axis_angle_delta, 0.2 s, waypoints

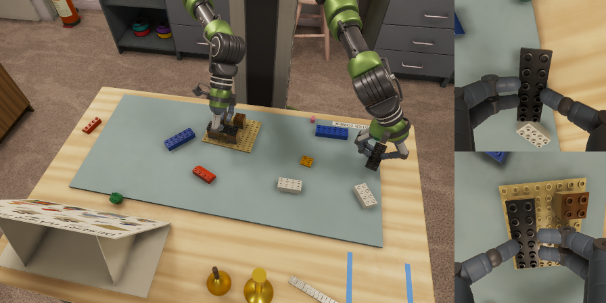R 433 -23 71, -3 -2 -100, -99 10 3, 19, tips 0 -20 130, 12 16 130, -12 15 131. L 451 420 53, 0 0 -100, 31 95 0, 21, tips 0 19 129, 12 -19 131, -12 -19 131. Base. Camera 1065 198 816, -57 -20 -80, -24 97 -6

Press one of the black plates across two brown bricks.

right position: 0.0 0.0 -0.1; rotation: 0.26 -0.97 0.00 1.5; gripper: 0.9; thumb: 0.0 1.0 -0.5; index: 0.0 -0.6 -0.3; middle: 0.0 -0.6 -0.3
left position: 0.0 0.0 0.0; gripper: 0.6; thumb: 0.0 -0.8 -0.4; index: 0.0 0.5 -0.1; middle: 0.0 0.6 -0.3
base: 0.0 0.0 0.0
